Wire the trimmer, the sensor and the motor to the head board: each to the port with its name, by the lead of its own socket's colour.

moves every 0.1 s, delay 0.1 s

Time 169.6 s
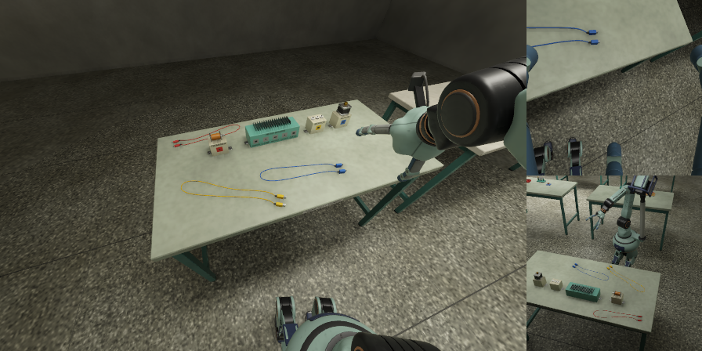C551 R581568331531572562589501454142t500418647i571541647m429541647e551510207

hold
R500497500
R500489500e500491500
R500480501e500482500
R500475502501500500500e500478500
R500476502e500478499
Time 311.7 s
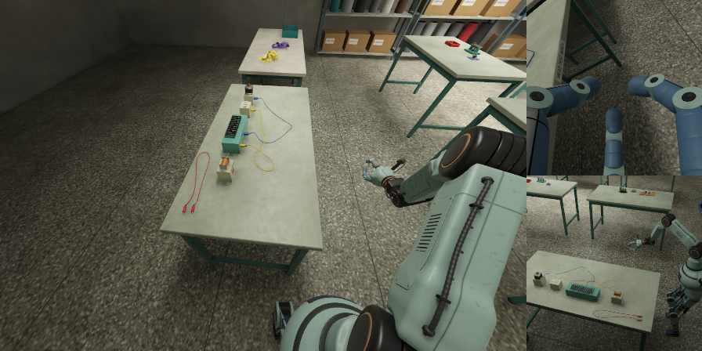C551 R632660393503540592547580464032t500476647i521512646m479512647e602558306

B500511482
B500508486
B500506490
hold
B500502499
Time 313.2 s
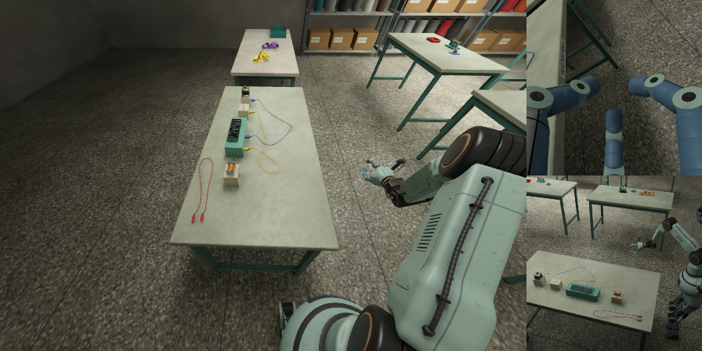C551 R632660393503540592547580464032t500476647i521512646m479512647e602558306

B501535500
B501537500
B501537500
B501537500
B502537500
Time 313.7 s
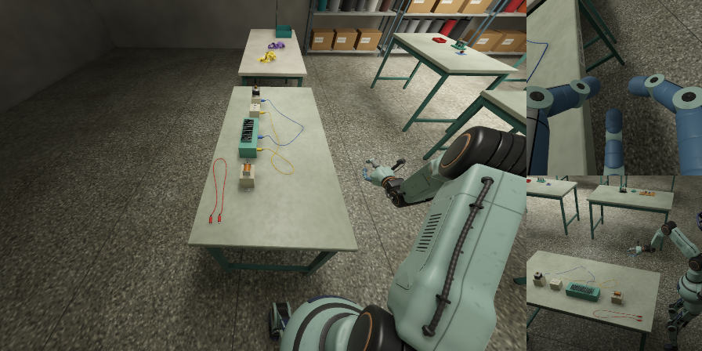C551 R632660393503540592547580464032t500476647i521512646m479512647e602558306

B502537500
B501536500
B501534500
B501531500
B501529500
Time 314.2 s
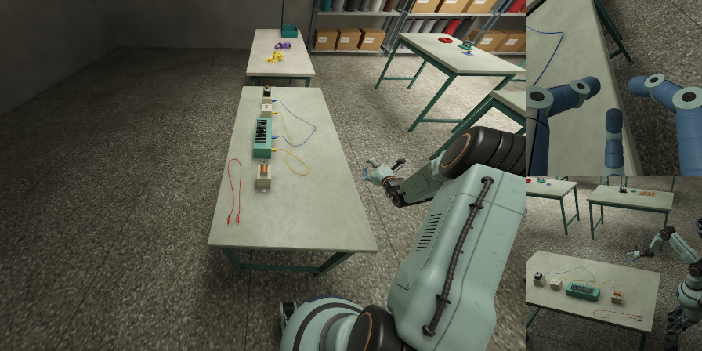C551 R632660393503540592547580464032t500476647i521512646m479512647e603558306

B501527500
B501524500
B501520500
B500516500
B500512500
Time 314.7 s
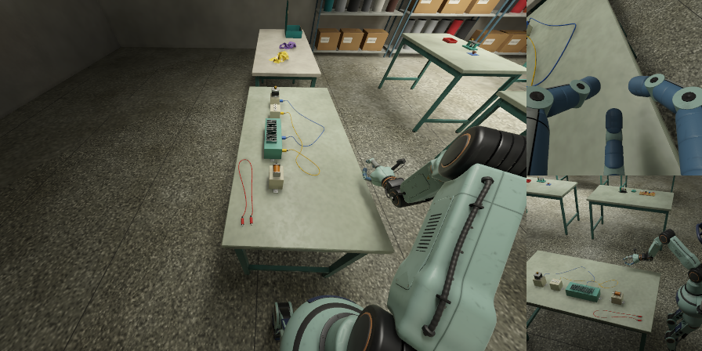C551 R632659393503540592547580464032t500476647i521512646m479512647e603558306

B500508500
B500504500
hold
hold
Rt500499500
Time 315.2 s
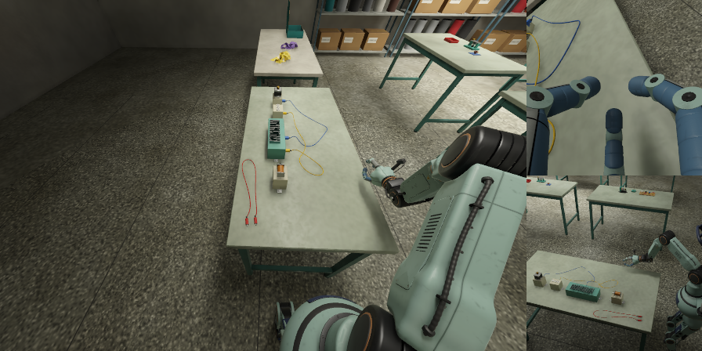C551 R632660393503540592547580464032t500476647i521512646m479512647e602558306

Rt500490503i508505503m492505503
Rt500472505i525514505m475515505
Rt500454502i541523502m460523502
Rt500455497i541523497m460523496
Ri528516495m473516495
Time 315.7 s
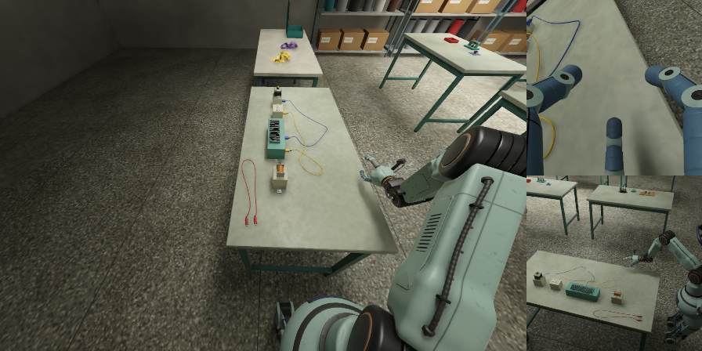C551 R632660393503540592547580464086t500448652i543525652m456525652e602558306

Rt500486497i513508496m486508496
Rt500495498m495503498
Rt500498499
R499499501t500507500i495497500m506497500
R493493503501497498500t500515500i490494500m510494500
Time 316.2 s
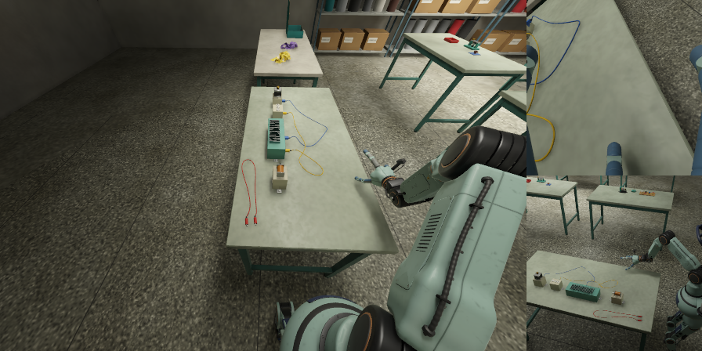C551 R632660393503540592547580464142t500418647i571541647m429541647e602558306

R486487507502494495500t500513500m509494500
R478483511502490493500t500508499i492495499m508495499
R469481514503486491500t500505499i491495499m509495499
R462480516504483489500t500504500i491495500m509495500
R457480516504481488500t500505500i490494500m510494500
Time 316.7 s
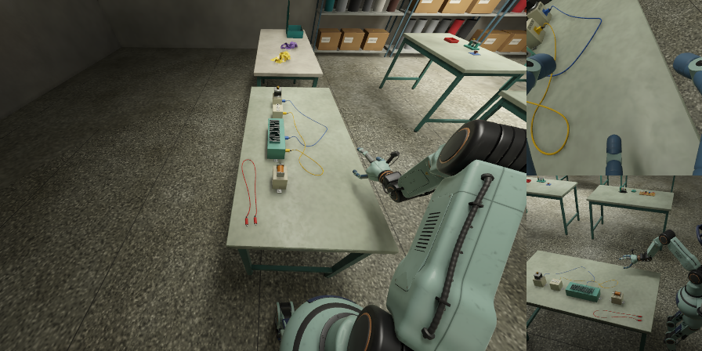C551 R622653398494537593560576474115t500434646i557533647m444532647e598554306

R454482514505480488500t500506500i490494500m511494500
R452483513505479487500t500508500i490494500m510494500
R452484511506479487500t500508500i490494499m510494498
R450485509506478487500t500508500i490494495m510494494
R451487506507479488500t500508500i489494491m510494490
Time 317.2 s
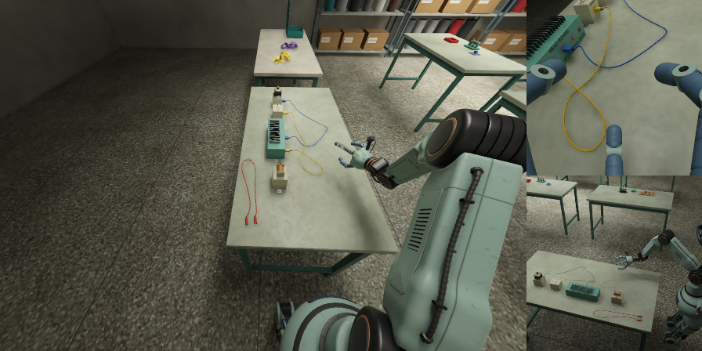C551 R596642406468533589581559508085t500445647i542524646m459524646e590550308

R450488503507478488500t500508500i488493487m511494488
R449489501508478487500t500512494i490494491m510494492
R448490499509477487500t500512491i491495495m510494496
R449492496509476488500t500512489i492495499m509495499
R450493493509476488500t500512491i495497499m505497499
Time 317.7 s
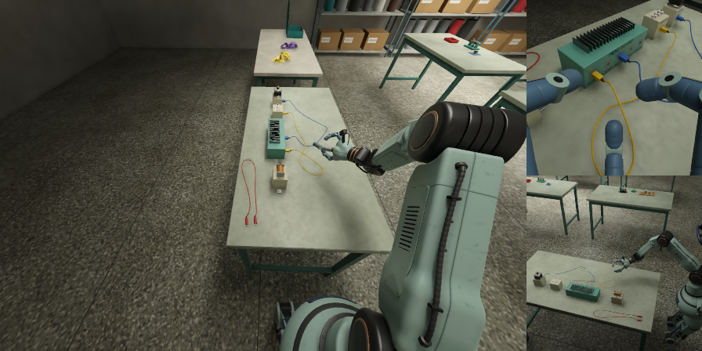C551 R567636407442533574581534548048t500461641i525514633m475514633e581548310

R451494491510476487500t500509495i495497500m505497500
R451495488510476488500t500506498i496498500
R453497486510475489500t500505500m502499500
R455498484510475489500t500504500
R457500482511475489500t500503500
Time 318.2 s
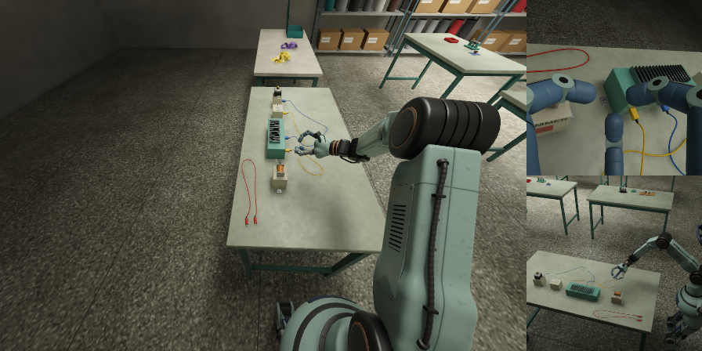C551 R540633401421538549555505584028t500474633i517510633m483510633e572547312

R459501480511475490500t500505498i495498497m505497497
R462503478510475491500t500501499i499500499m501500499
R464504477511474491500t500504498i495497497m505497497
R466505476511474492500t500501501i503501501m498501501
R469507476510474492500
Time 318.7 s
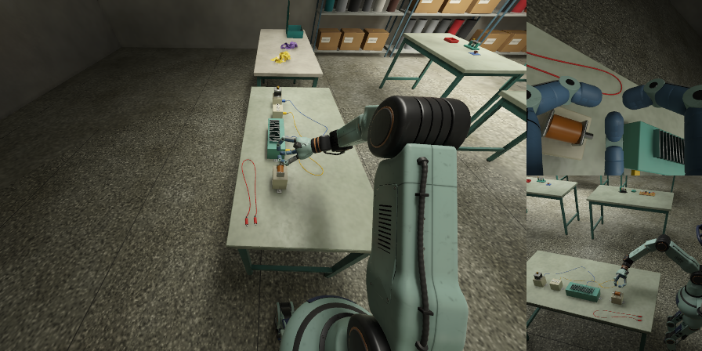C551 R517635388414547518509479597020t500479632i514509631m485508631e563547313

R472508475510474492500i503502502m497502502
R475509476510474493500
R477510476510474494500
R480511476509474494500
R482513476509473494500
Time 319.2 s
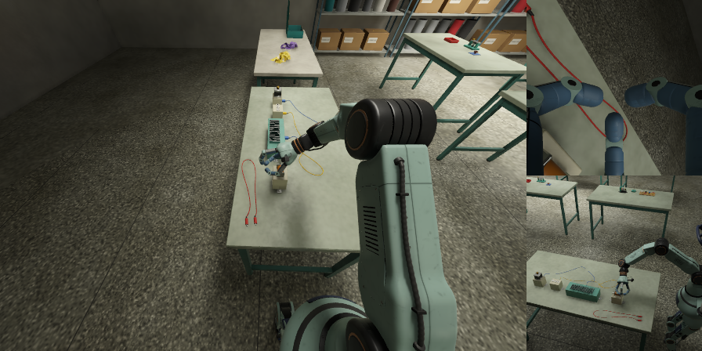C551 R502640374420559486458463583023t500480633i517510633m484510632e553548315

R484514476509473494500
R487516477508473495500
R489516479507472495500
R491517480507472495500
R493518482507473496500
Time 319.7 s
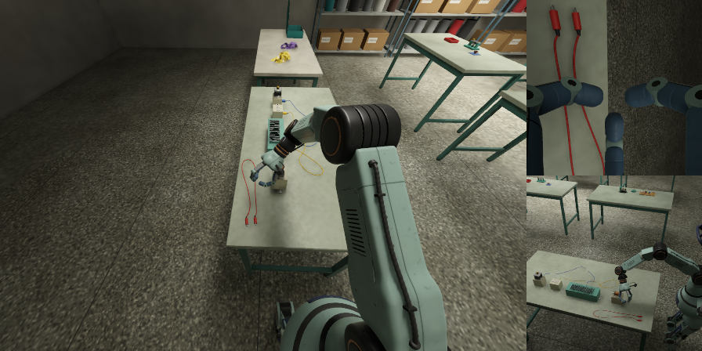C551 R495648361441571460420459544023t500480633i517510633m483510633e543552316

R494519484506472496500
R495520486505472496500
R496522488504472496500
R497524489504472496500
R498525490503473496500
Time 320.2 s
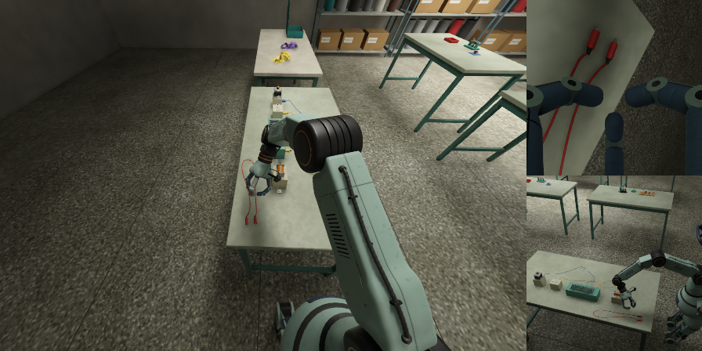C551 R493659352473579445407463492023t500480633i517510633m483510633e531560318

R499524493502476496500
R499524494501480496500
R499523495500484497500
R499518495499490498500
R500513496499495498500
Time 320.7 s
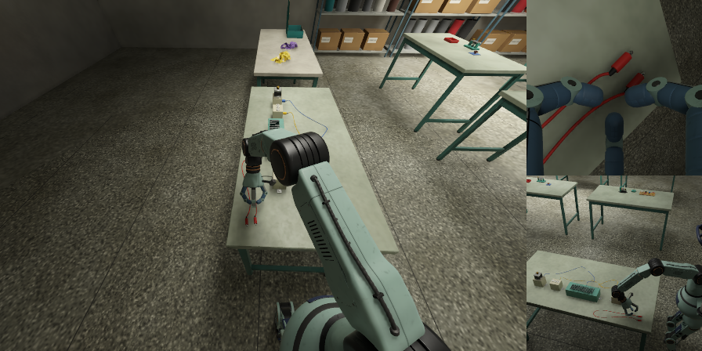C551 R493672347503581442417469453023t500480633i517510633m483510633e520571319

R500507498500498499500
hold
hold
R500500499
R501503491
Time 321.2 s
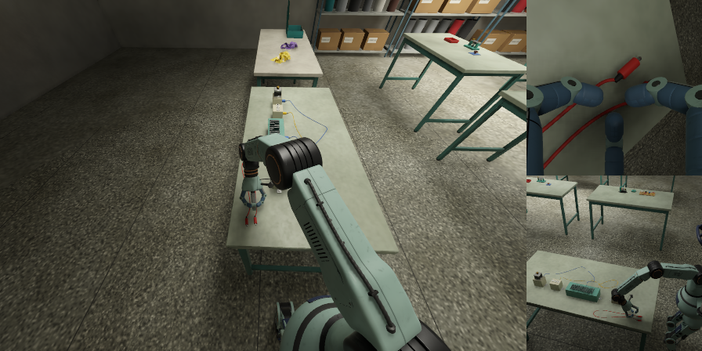C551 R493676346507581442419470450023t500480633i517510633m483510633e519574319

R502506484
R502507483
R502507485
R501507489
R501508493
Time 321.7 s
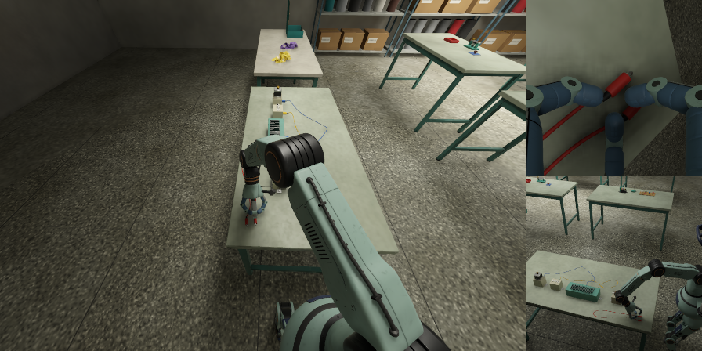C551 R494679339507581442419470450023t500480633i517510633m483510633e518570318

R501509496
R500509497t500506500i496497500m504497500
R500507498
R500504500t500505500i496497500m504498500
R501503500t500504500i495497500m503497501
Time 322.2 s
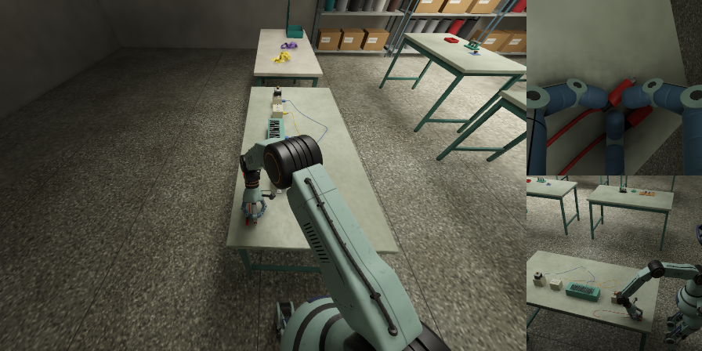C551 R494683337506581442419470450014t500485633i514508633m488508632e518572318

R501503499t500504500i495498500m503497501
R500503499t500504500i495498500m503496500
Rt500501499i498499499m500498499
Rt500503498i494497497m504496497
Rt500504497i493496496m505495496
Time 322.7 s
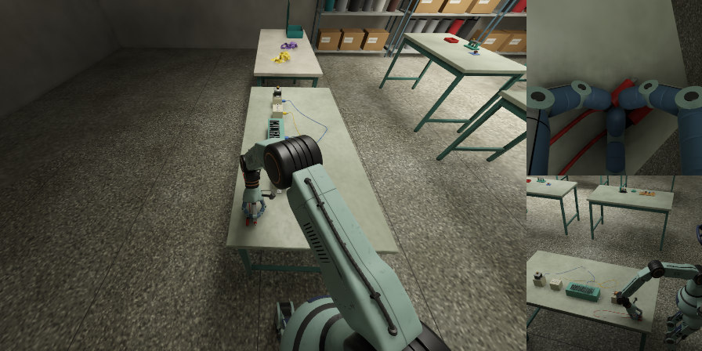C551 R493683337506581442419470450009t500488633i511507633m490508633e518572318

hold
R501503499
R502501499i497498499
R503497499
R505491499
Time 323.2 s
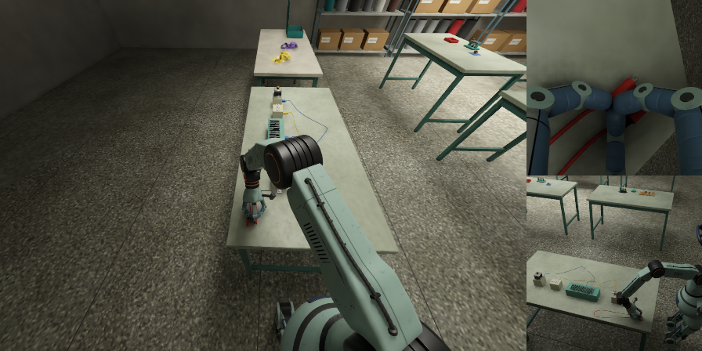C551 R494683337507581442419470450004t500488633i507504630m491507632e518572318

R506486500t500505497i497498499m505496497
R506484500t500504498i499500500m503497498
R505485500t500503498m502497498
R504488500t500503498
R503491500
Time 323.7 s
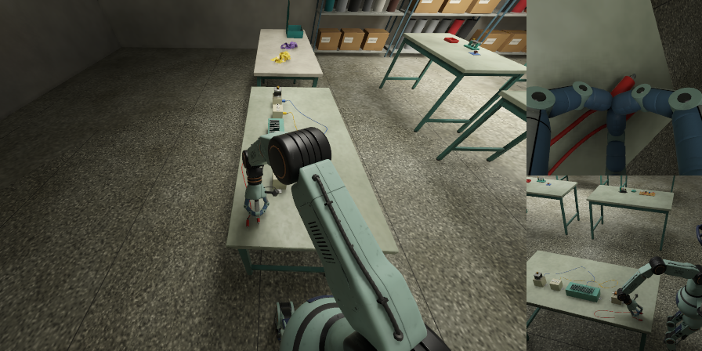C551 R497676337507581442419470450003t500489633i505503630m492507632e520566316

Rm503496498
hold
R500500500
hold
R501500500t500504498
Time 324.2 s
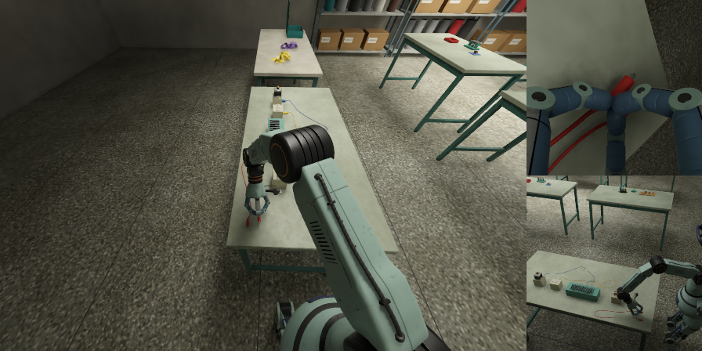C551 R497674337507581442419470450003t500489633i506503630m492507633e521564316

R507498498499503499500i499499500m503496497
R515496496498506499500
R524493499498510499500m504495497
R529491502498514499500
R529492505498517499500
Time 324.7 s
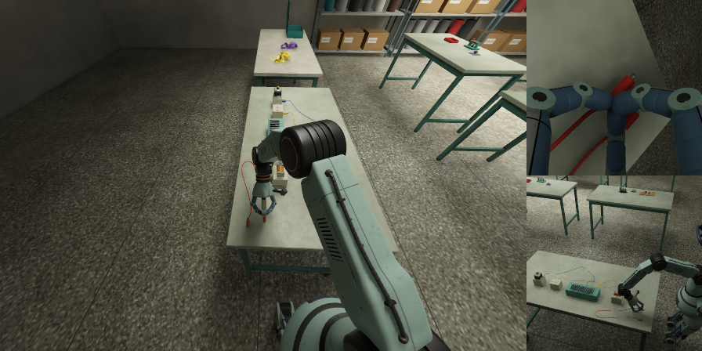C551 R505672336501579439413471460002t500489633i505503631m492507633e526561317

R527492508499518499500
R525494511500518499500
R524494512500518500500
R522495512500518500500
R521496513501519500500
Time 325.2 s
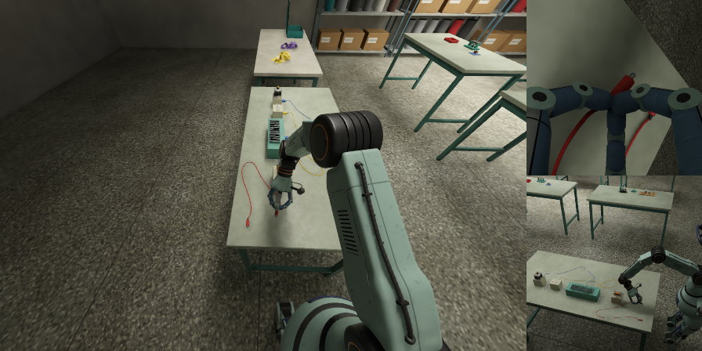C551 R519668341481579442405471492002t500489633i505503631m492507633e540556318

R521496514501519500500
R521496515500518500500
R520497516500518500500
R519498516501518500500
R519498516501519500500
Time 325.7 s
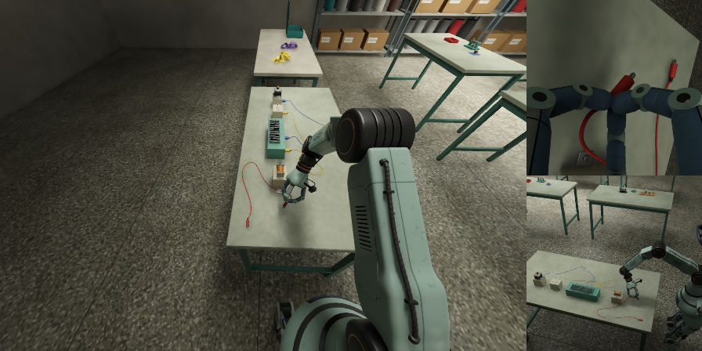C551 R530666350461579453408471526002t500489633i506503631m492507633e553554318

R519498517500519500500
R519499518500519500500
R518500519500518501500
R518501520500518501500
R518501520500518501500
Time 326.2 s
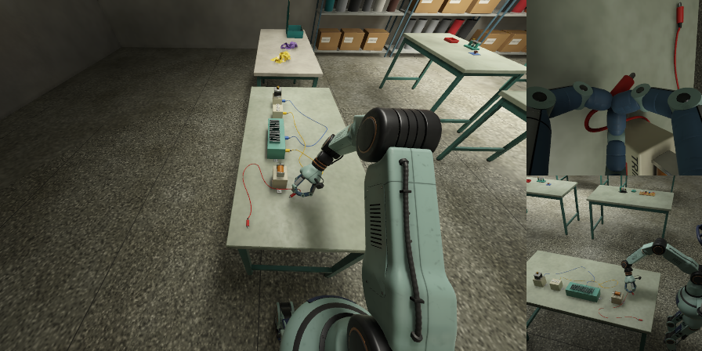C551 R540665360447579469423470556002t500489633i506503631m492507633e563554318

R517501521500518501500
R516502522500519501500
R515504524500518502500
R514505526500518502500
R512507528500519503500
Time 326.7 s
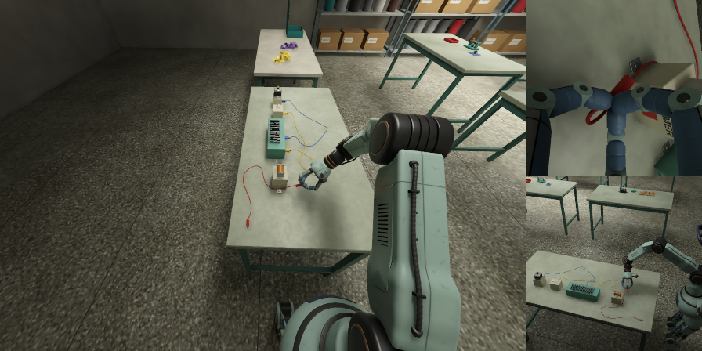C551 R548667373437577489448469579002t500489633i506503631m492507633e572558319

R509509530500518503500i498499499
R502511528500514503500t500505497
R495510524501509502500i497499498m505494495
R491507516501504501500i498499499m505495496
R491505509501501501500m504495496
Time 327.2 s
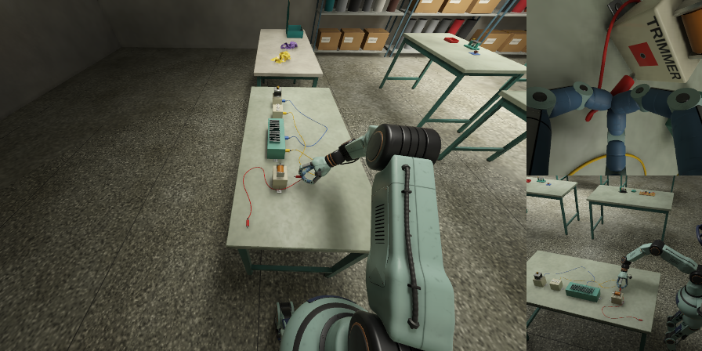C551 R550671388433574505471467590002t500489633i505503631m492507633e575566322

R495503504
hold
hold
hold
R494503497
R488507494500501501500
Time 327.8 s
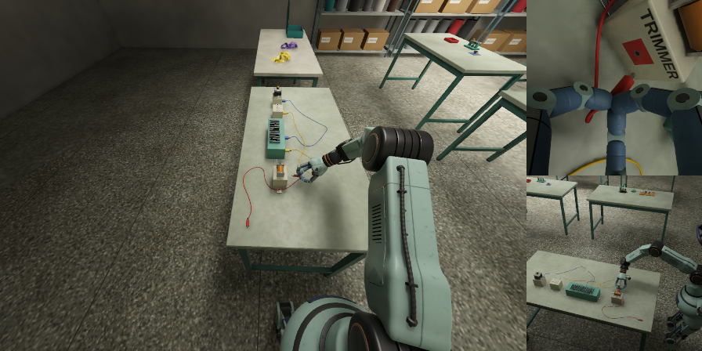C551 R548672390432573506471466589002t500490633i505503631m492507633e574568323

R488506495500501502500
R490503497
R491501499
R492500500
R493500500
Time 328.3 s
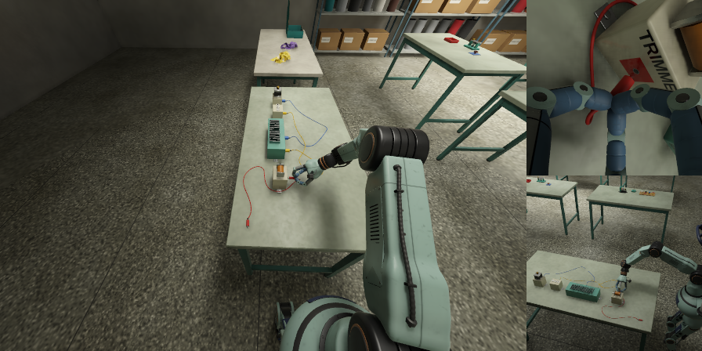C551 R542675388431572507473465590002t500490633i505503631m492507633e571568323

R494499500m505495496
R495500500t500506496i497499498m506494495
Rm507494494
R496501500t500507496i496498497m508493494
Ri495497497m509493493
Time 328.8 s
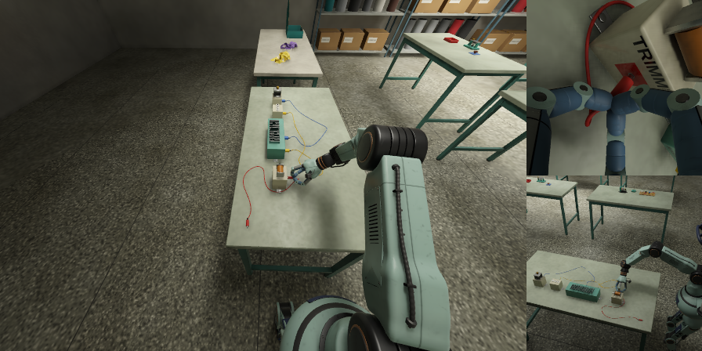C551 R540674388431572507473465590002t500490633i505503630m491507633e570568323

Rt500508495i494497496m510492492
R494501500
R492501500i495497496
R491501500500500501500
R490502500
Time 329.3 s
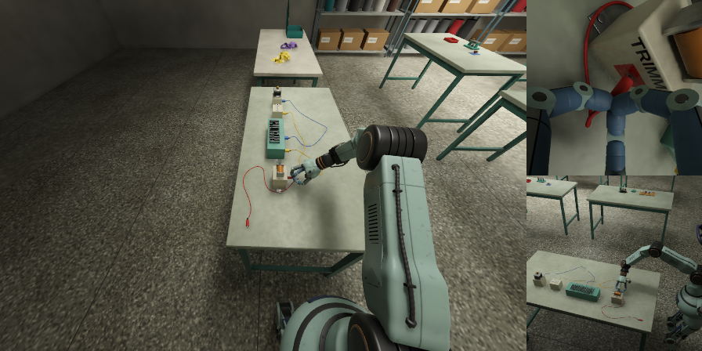C551 R540674388431572507473465590002t500490632i504503630m491507633e570567323

R489502500
R488502499
R488502499
hold
R492501500500499501500
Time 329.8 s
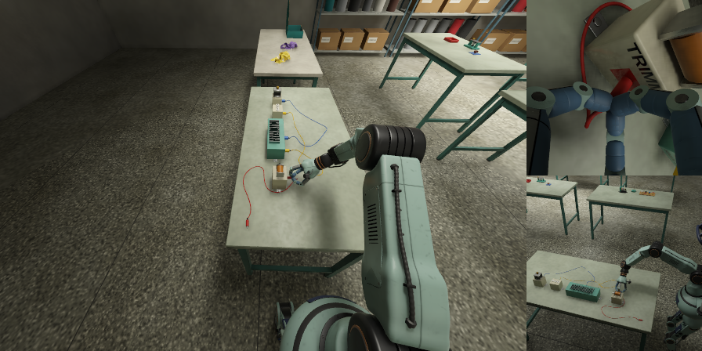C551 R538674388431572507473465590002t500490632i504502629m491507633e569567323

hold
hold
R489501500
R487501500
R487501500
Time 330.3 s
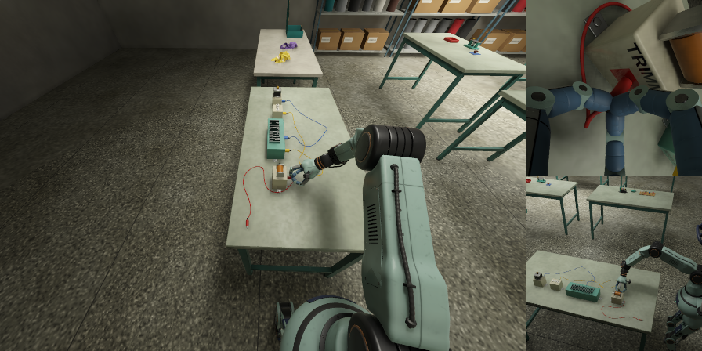C551 R538674388430571507473465590002t500489632i503502629m490506633e569568323

R488501500
R493502500
R497502500
R500502500
R501502500
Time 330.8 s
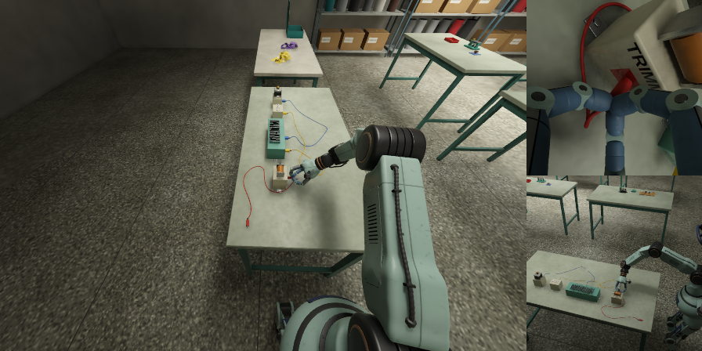C551 R539674388430571507473465589002t500490632i503502630m491507633e570568324

R501502500
hold
Rt500506497i498498498m507494494
hold
R500500500t500505497
Rt500501498i501500500m503496496
R499500500t500494500i508504502m496500498
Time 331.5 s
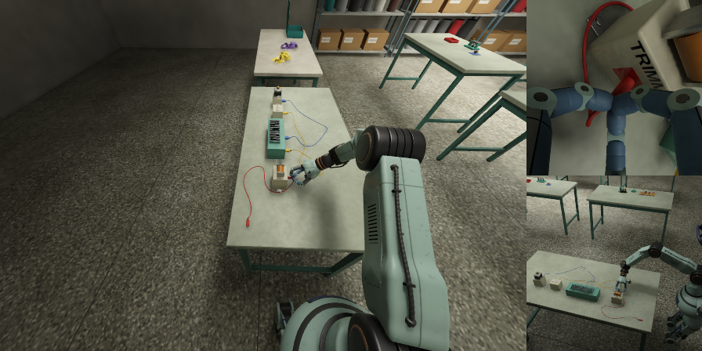C551 R539675388430571507473465589001t500490633i504503630m491507634e570568324

Rt500490500i513507502m491503499
Rt500490501i513507503m491504500
Rt500494500i509505502
R500499500i503502501
R501497500
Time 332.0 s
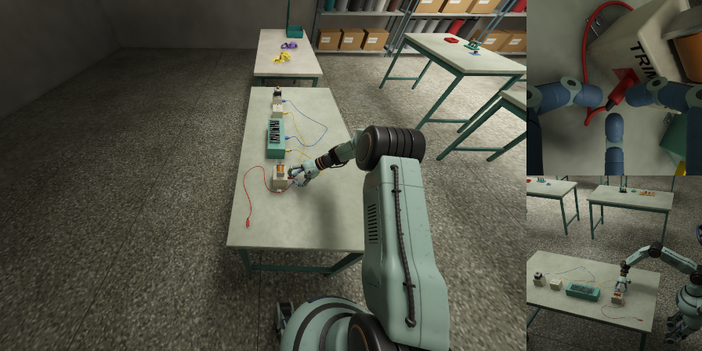C551 R539675388430571507473465589025t500480633i517510633m483510633e570568324

R503495499t500497500i504502500m497502500
R506491499i503502500
R509487499t500497500
R512483499
R513479499
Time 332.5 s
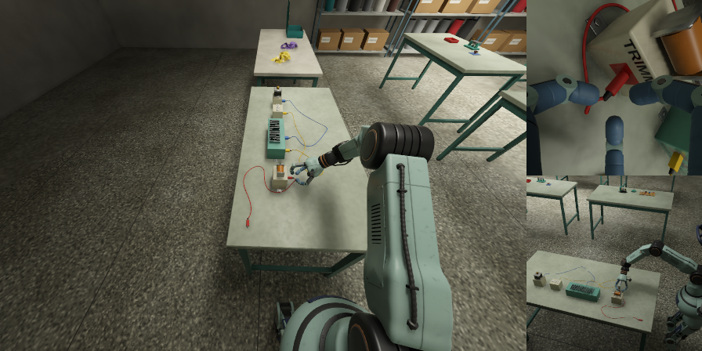C551 R542670387430571507473465589031t500476632i520512633m480512633e571565322

R513477499
R512476499
R510479499
R506483499
R503491500
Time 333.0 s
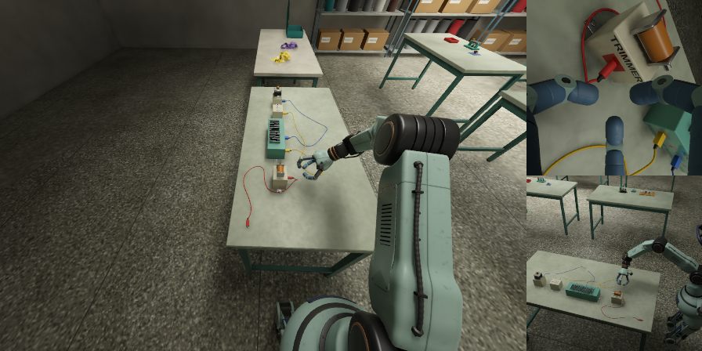C551 R549658387430571507473465589032t500476632i521512633m479512633e574558318

hold
hold
hold
R498493495500499500500t500505500i496498500m504498500
R495484490500497500500t500507498i492495496m508495496
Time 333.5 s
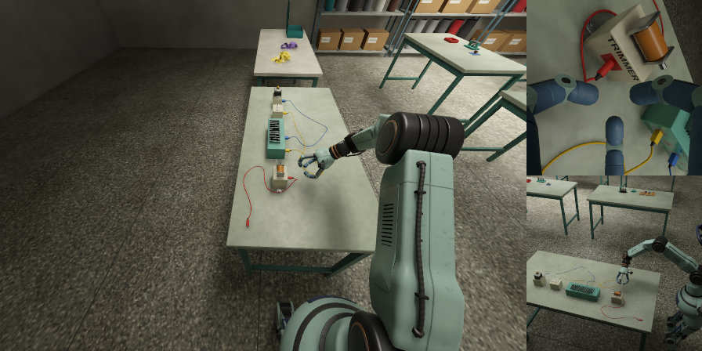C551 R549656387430571507473465589032t500476632i520512633m480512633e574557317

R490476487500493499500t500504500i497498500m503498500
R486471485500489499500t500506497i491495495m509495495
R481469484499485499500t500498501i501500501m499500501
R477469484499482499500t500498502i502501502m498501502
R476474485500481498500t500497502
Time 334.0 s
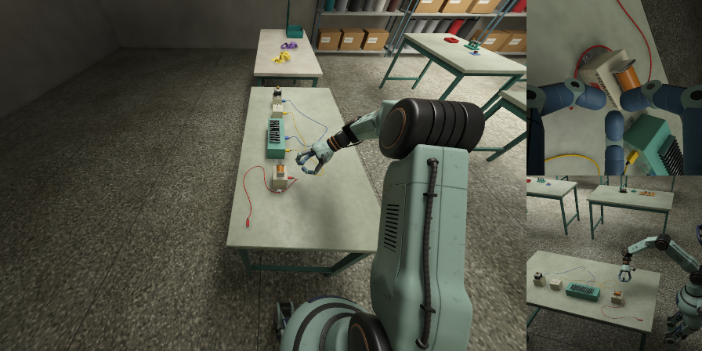C551 R542642379431573493455466583017t500482631i513508630m487508630e570548313

R475479485500481498500
R475483486500481499500
R475487486500481499500
R475491487501481499500
R475494487501481499500
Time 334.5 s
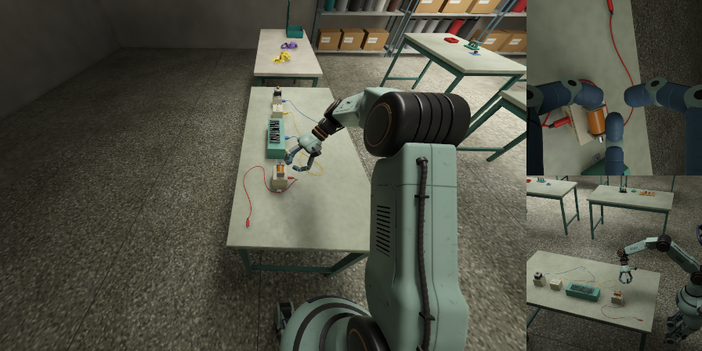C551 R528632370441575471428467561022t500480633i516509633m484509633e560544311

R476498487500481499500
R475502487500481499500
R474505488501481499500
R475508488501482499500
R476512487501482499500
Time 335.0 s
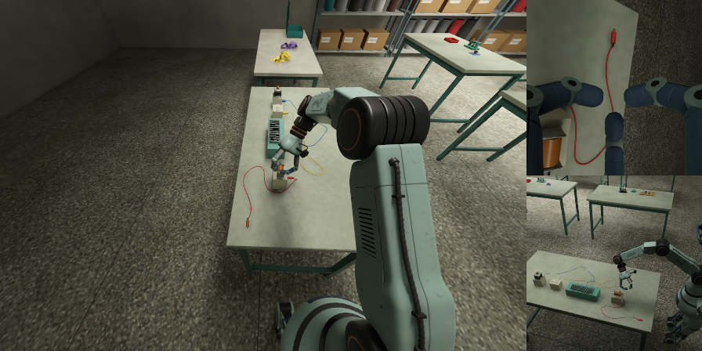C551 R515632362456577453410468531022t500480633i516509633m484509633e550546313

R475515487501482499500
R475518487502482499500
R475522487502481500500
R475526487501481500500
R474531486501481499500
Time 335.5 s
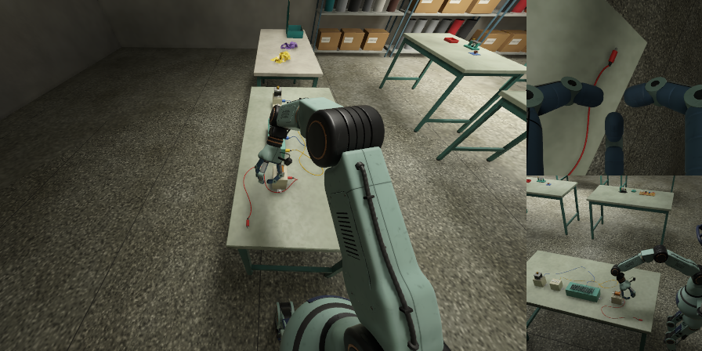C551 R502642355476579443405469497022t500480633i516509633m484509633e537552315

R475535486502482499500
R476539486502483500500
R478541486502484500500
R481542487502486500500
R486536489501490500500
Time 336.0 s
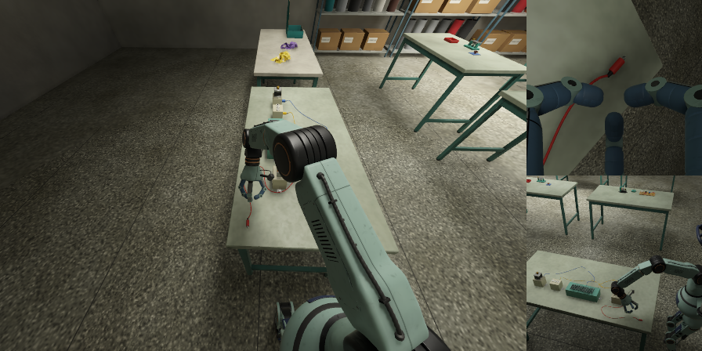C551 R489663347497580441411471465022t500480633i516509633m484509633e522565317

R491529491501493500500
R495522493501496501500
R498514495
R499507498500500500500
hold
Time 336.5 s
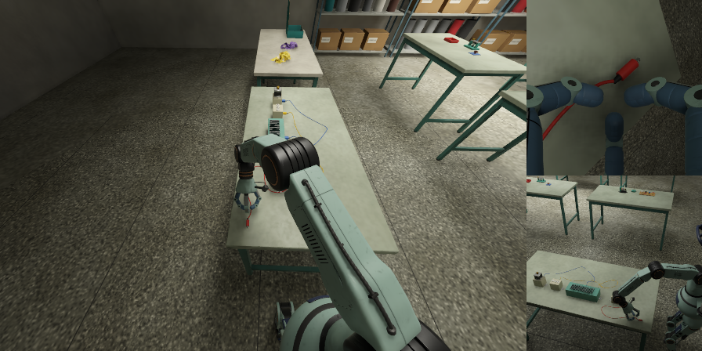C551 R486676343502581441415471457022t500480633i516509633m484509633e516573318

R500500500
hold
R500500499
R500503492
R501505484
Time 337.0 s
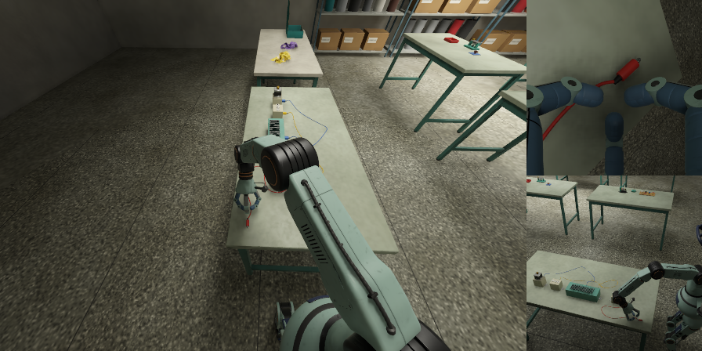C551 R485676342502581441415471457022t500480633i516509633m484509633e516573318

R501506483
R500507486
R500508490
R500509494
R500509496
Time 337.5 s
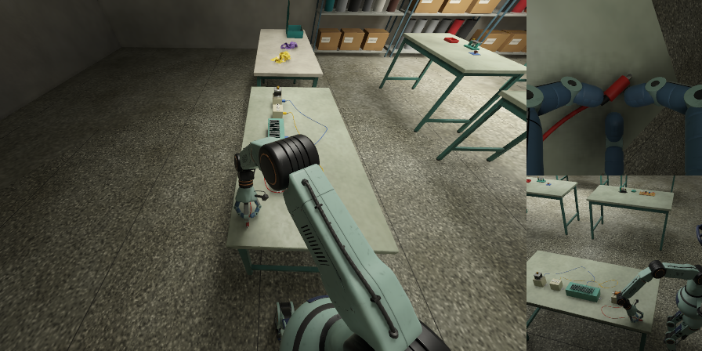C551 R486680335502581441415471457022t500480633i516509633m484509633e515570316

R500508497t500506500i495497500m504497500
R500506498
R500504500t500505500i495497500m505497500
Rt500504500i495497500m504497500
Rt500504500i498499500m504497500
